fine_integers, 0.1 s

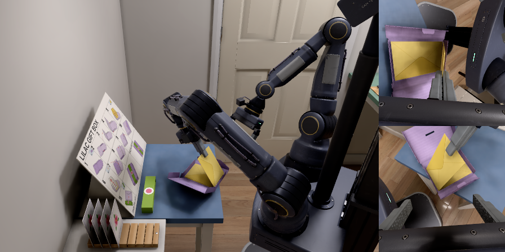R 323 -51 141, 22 52 -83, 92 -39 0, 110. L 405 55 112, -57 -2 -82, -82 -3 57, 0. Base. Camera -31 903 880, 42 -71 -56, -86 -52 1
32349,-5082,14128,-22739,-15071,-6989,11000,40455,5492,11186,18997,-18372,-5827,23,0,0,0

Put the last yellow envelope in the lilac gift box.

32331,-5066,14135,-22745,-15079,-6988,11000,40419,5522,10826,18993,-18366,-5838,1823,3,2,-3
